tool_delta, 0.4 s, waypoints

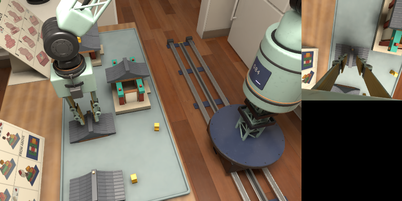R -235 679 498, 0 100 0, 96 0 27, 40. Camera 771, 0 76 65, 100 0 0

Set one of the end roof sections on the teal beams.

R500500513500500500500
